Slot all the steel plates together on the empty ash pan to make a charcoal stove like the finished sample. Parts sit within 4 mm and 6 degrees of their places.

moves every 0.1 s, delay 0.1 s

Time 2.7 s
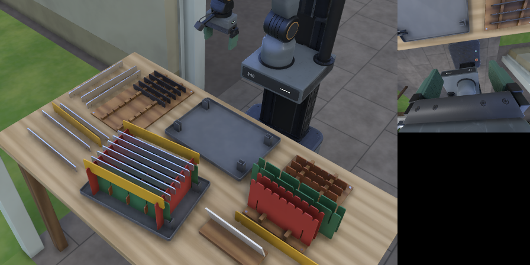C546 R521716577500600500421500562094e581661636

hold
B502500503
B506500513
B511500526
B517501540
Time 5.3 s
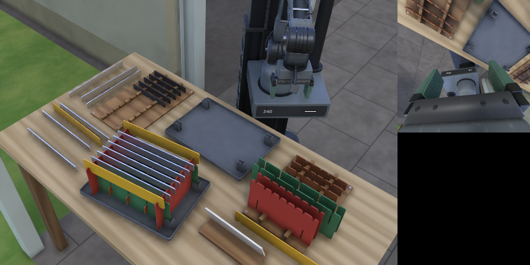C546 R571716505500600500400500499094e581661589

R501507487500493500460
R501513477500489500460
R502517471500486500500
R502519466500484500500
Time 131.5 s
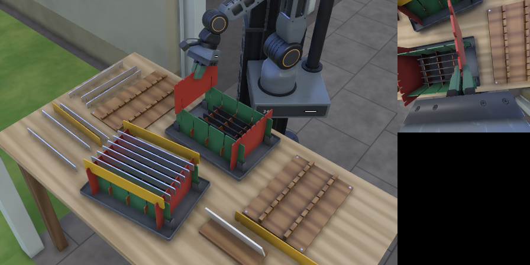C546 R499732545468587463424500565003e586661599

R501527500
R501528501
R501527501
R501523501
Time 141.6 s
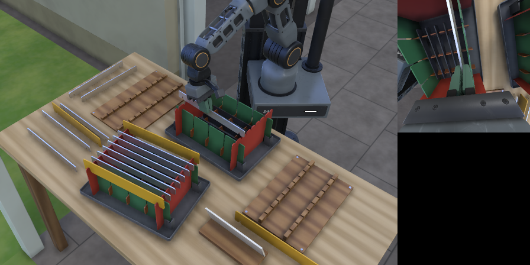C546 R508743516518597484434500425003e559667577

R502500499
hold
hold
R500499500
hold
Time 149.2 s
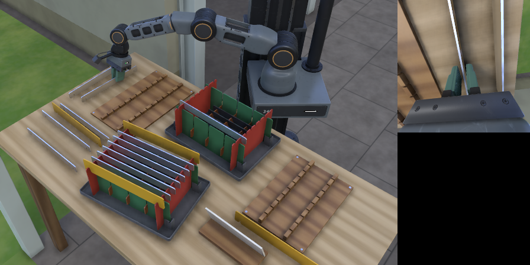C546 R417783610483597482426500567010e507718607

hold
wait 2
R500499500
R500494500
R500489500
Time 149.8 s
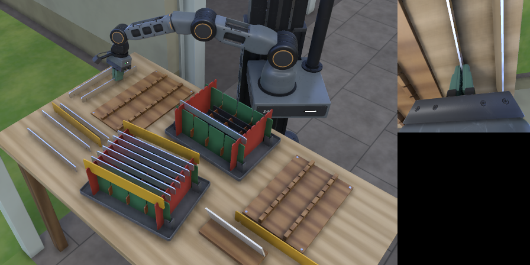C546 R417783610483597482426500567003e507718607

R500484500
R500484500
R500489500
hold
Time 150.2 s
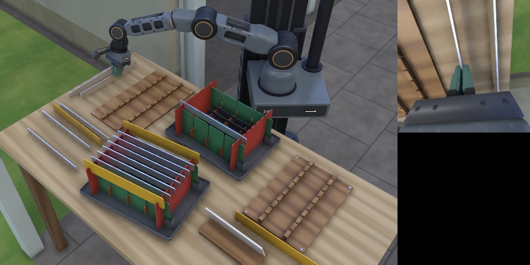C546 R417777610483597482426500568003e508716607

hold
R505492496500498500500
R510483491501495500500
R517470484501492500500
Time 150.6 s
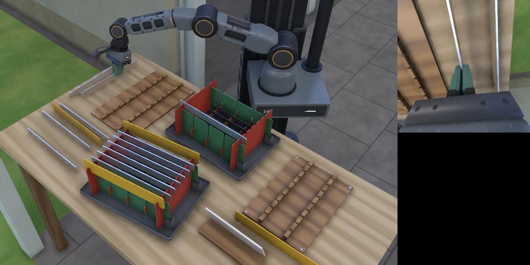C546 R418775609483597482425500566003e509714607

R522463480501489500500
R525458477502487500500
R526457476502487499500
R527457474502487499500
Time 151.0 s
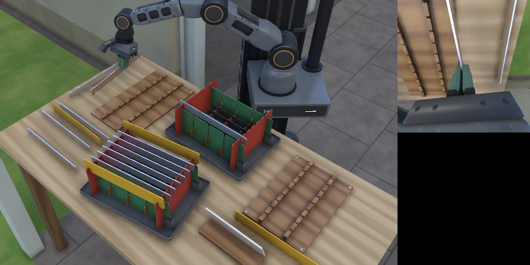C546 R428759600486597482415498553003e516698602

R529459473501486499500
R531462471501484499500
R533465470501483499500
R535469468501483499500
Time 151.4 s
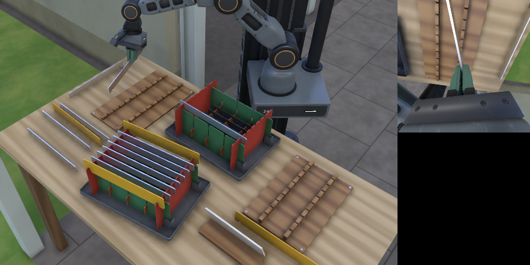C546 R440743588491598482406498533003e527684597

R537473466501482499500
R538480465501481498500
R538486465501481498500
R538492465500481499500
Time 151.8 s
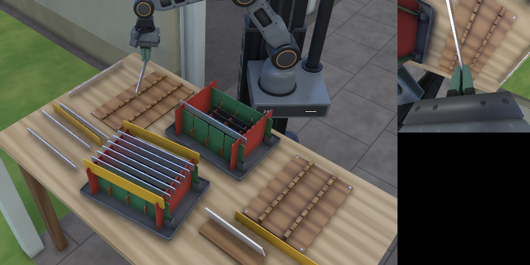C546 R456733574498598483400499506003e539674592

R539497464500481499500
R539500464499481498500
R538503464499481498500
R538505465499480499500
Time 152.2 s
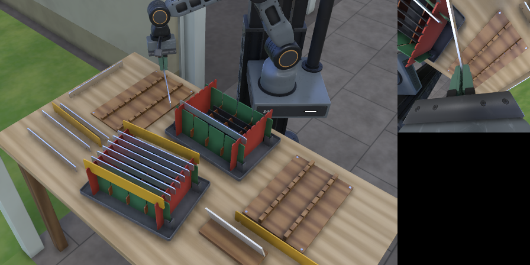C546 R472732558504598483402500478003e550668589

R539506464498480499500
R539508464498481498500
R539509464498481498500
R538510465498481499500
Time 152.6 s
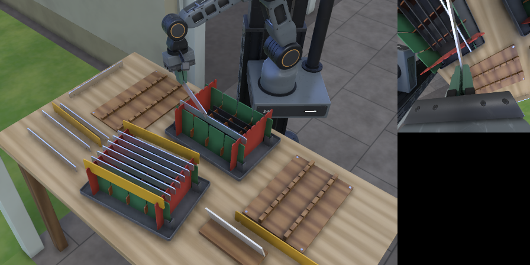C546 R489735543511598484413501451003e557666586

R537512466497482499500
R535512468497483498500
R530511472497485498500
R522508480498489499500
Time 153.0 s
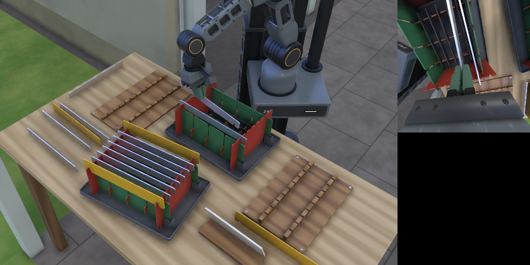C546 R504740529516597484429500430003e562665583

R514505487498494499500
R507502493499497499500
R502500498
hold
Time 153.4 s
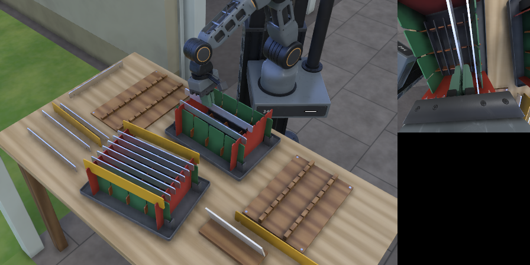C546 R510743524519597484435500424003e562665581

hold
hold
R499503501
R499506502499500500500
R499509502
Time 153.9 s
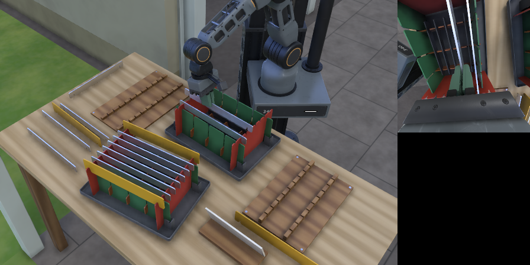C546 R510743524519597484435500424003e562665581

R499510501
R500511501
R500512501
R500512500
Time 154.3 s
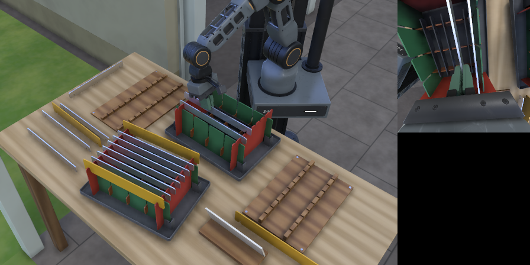C546 R509747525519597483435499424003e561666580

R500512500501500500512
R500508500500500500500
hold
hold
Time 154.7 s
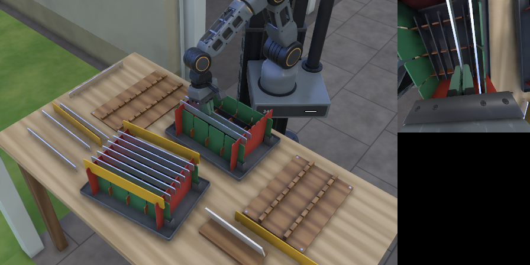C546 R509752524519597483435499424003e560666579

hold
hold
hold
hold
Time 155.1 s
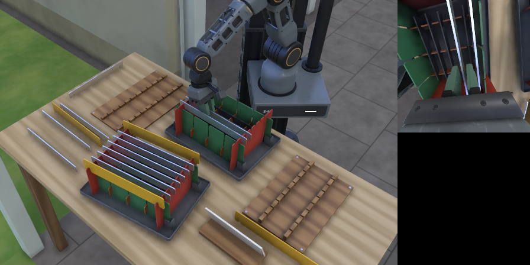C546 R509752525518597483435499424015e560666579

R500491500
R501483498500500500521
R503481490499500500500
R505484480497499500500
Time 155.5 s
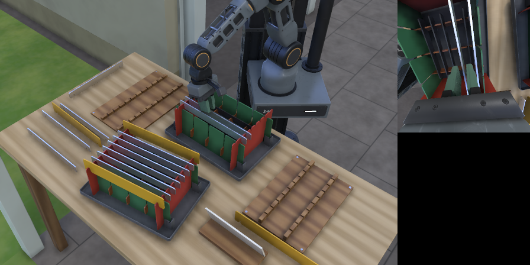C546 R509747524518597483435499424015e561666580

R509490466496499500500
R513494454494499500500
R514498448493499500500
R514499448493499500500
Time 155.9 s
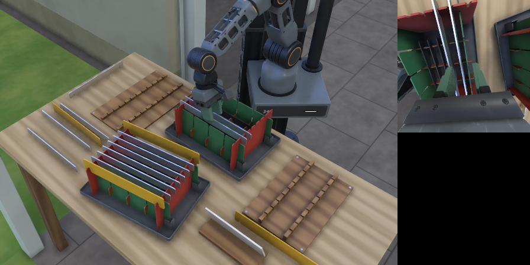C546 R514743508519595476436494423036e561667576

R515500448493499500500
R515500447492499501500
R515500447492499501500
R514500447493499501500
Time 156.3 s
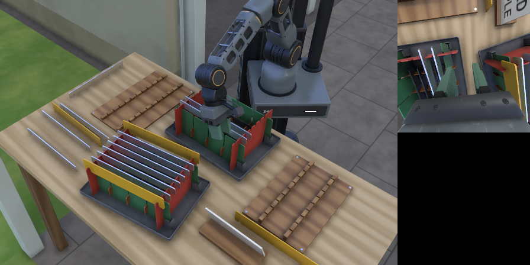C546 R520743486519593467438485423036e559670567

R514500447493499500500
R515500447492499500500
R515499447492499501500
R514500447492499501500
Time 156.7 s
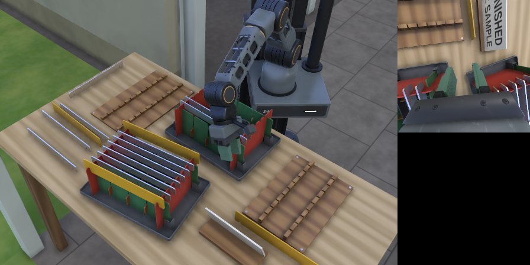C546 R527743463519589458439477424036e558677556

R514501447492499501500
R514505448493499501500
R512515455494499500500
R509527464494500500500
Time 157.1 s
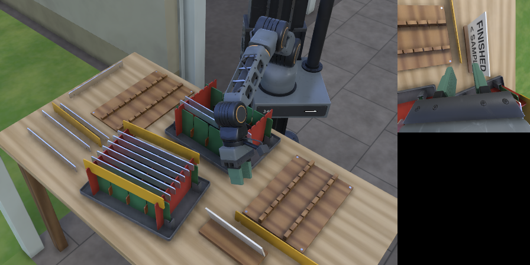C546 R533744441519585450441469425036e558687543

R505534478
R503536489498500501500
R500529497
R499520500
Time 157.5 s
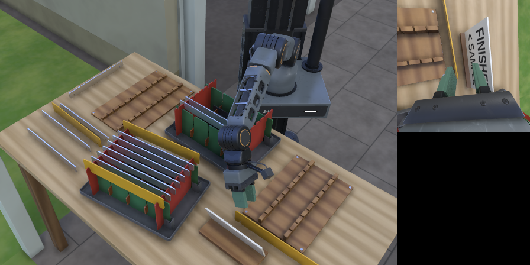C546 R535758433518583447441466427036e557697535

R500509500
R500503500
hold
hold
hold
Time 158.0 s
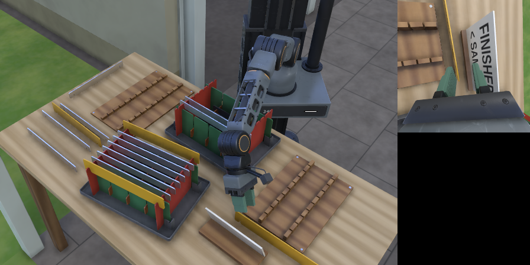C546 R535762432518583447441466427036e557699534

R506501495500500500486
R514504489
R525507481
R532509476499500500500
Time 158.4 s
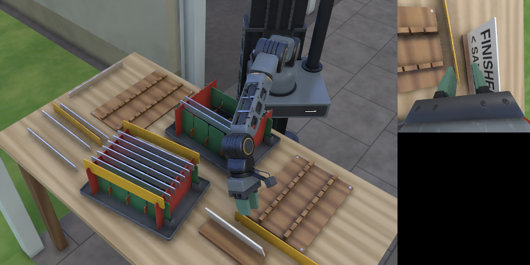C546 R539763429518583447441466427029e558700533

R535511473
R534514474
R528516478
R520518484
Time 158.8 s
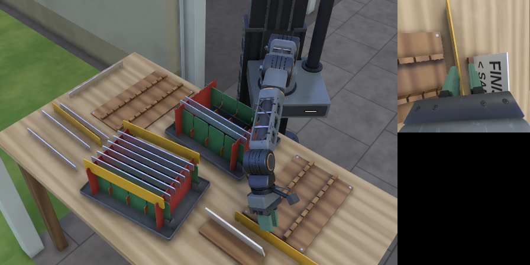C546 R553768418518582446441465427022e564710526

R511518491
R504519497
R501517500
R500516501
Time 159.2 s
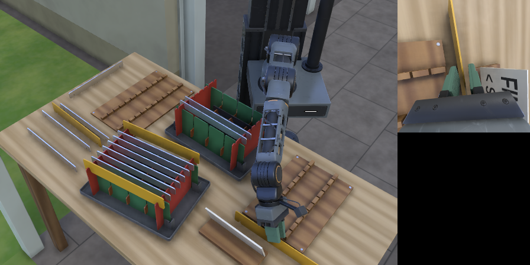C546 R557776415518582446441465427022e566718523

hold
R500503500
hold
R500500500500500500478
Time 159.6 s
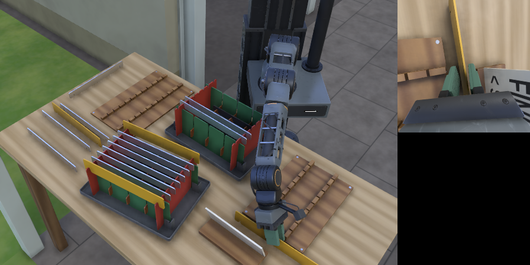C546 R558779415518582446441465427022e566720522

hold
hold
hold
hold
hold
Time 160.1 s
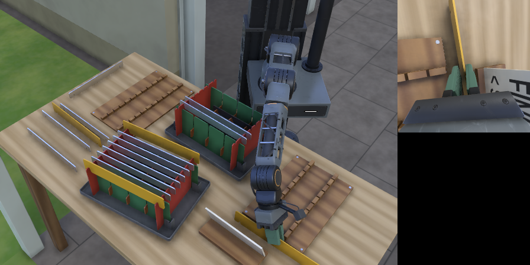C546 R558779415518582446441465427008e566720522

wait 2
R500499500
R500494500
R499488500
R499483500
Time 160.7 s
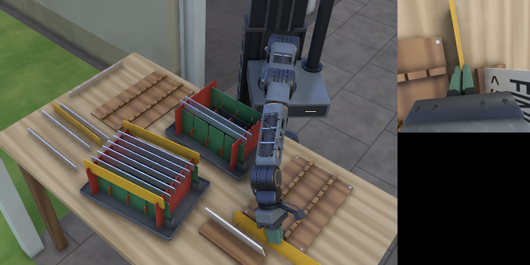C546 R558779415518582446441465427003e566720522

R500483500
R500489500
hold
R500499500
